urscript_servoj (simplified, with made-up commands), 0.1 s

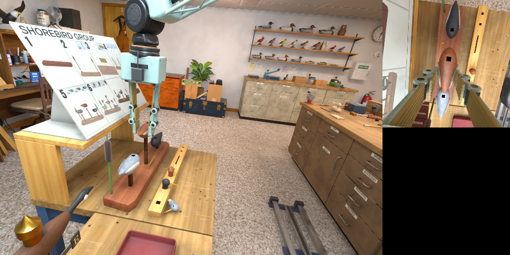R joints 20 63 48 0 67 69, 1027 -367 994, 2 -1 -100, -100 -1 -2, 42. Torso joints 186. Camera 780 215 1254, 12 -92 -37, -98 -17 9
servoj([0.3517, 1.1055, 0.8460, -0.0027, 1.1662, 1.2126])
rq_move(194)
set_torso([0.186])

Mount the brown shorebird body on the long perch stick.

servoj([0.3511, 1.1029, 0.8515, -0.0043, 1.1605, 1.2139])
rq_move(175)
